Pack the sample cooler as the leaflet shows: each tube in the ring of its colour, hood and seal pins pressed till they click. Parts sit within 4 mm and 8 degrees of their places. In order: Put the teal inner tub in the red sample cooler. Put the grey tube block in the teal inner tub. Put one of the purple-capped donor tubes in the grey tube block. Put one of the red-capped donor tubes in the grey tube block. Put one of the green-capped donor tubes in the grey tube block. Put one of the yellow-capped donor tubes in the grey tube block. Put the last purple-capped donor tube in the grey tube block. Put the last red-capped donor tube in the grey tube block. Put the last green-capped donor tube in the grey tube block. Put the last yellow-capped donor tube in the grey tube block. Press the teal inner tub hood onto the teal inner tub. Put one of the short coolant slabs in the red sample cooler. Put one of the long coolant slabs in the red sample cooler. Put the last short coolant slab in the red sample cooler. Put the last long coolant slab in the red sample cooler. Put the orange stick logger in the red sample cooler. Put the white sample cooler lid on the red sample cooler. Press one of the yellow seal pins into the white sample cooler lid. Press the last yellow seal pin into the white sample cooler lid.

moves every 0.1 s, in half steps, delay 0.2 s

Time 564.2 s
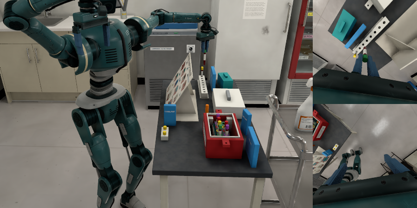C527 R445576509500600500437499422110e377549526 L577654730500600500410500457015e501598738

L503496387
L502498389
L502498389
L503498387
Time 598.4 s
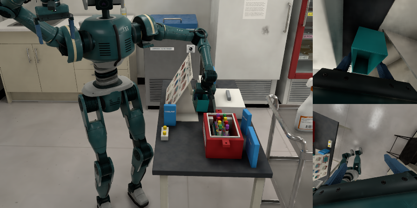C527 R404576541500600500414500449110e346549580 L561701655488586549401489496066e560618694

L506474501500500500490
L509458500
L511450501
L513446497498500499500
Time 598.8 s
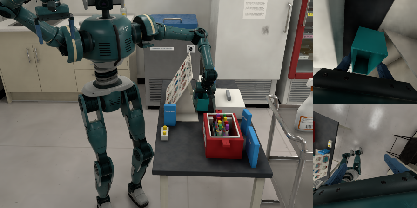C527 R404576541500600500414500449110e346549580 L561699655488586549401489496066e560617695

L516444495494500499500
L520438492487500500500
L525430486478500500500
L527422482471502499500
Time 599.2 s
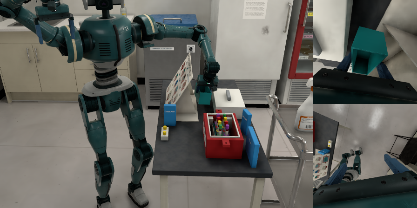C527 R404576541500600500414500449110e346549580 L564688654489587547401489496066e560613698

L529420479468502497500
L530422477469502495500
L525430472471502496500
L520448456472506497500
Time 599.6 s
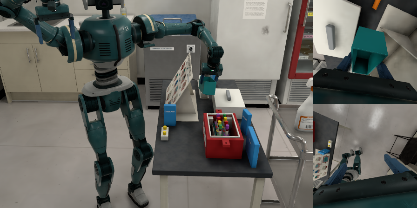C527 R404576541500600500414500449110e346549580 L570672651490595530401490499066e558606707

L515468436471510496500
L509480415468514497500
L508484405466516496500
L507484403465518498500
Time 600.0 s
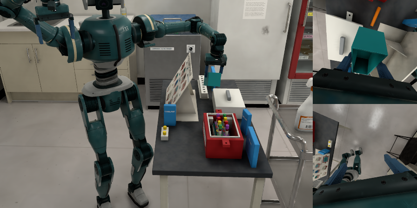C527 R404576541500600500414500449110e346549580 L574661641493599509400492505066e557604709

L507484403465516498500e514504469
L506484409469514500500e512502468
L504484417470514501500
L502488434477512502500
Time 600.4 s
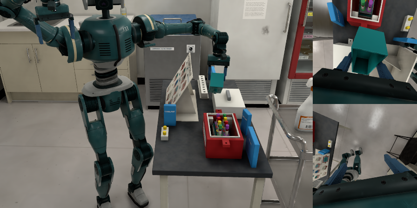C527 R404576541500600500414500449110e346549580 L575658622494599485402496518066e559606703

L501492453482506500500
L502496474489504499500
L501498489496502500500
hold
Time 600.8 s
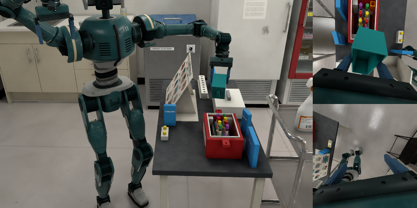C527 R404576541500600500414500449110e346549580 L576655607491595469403500526066e561607697

hold
hold
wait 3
B501498501
B502496503
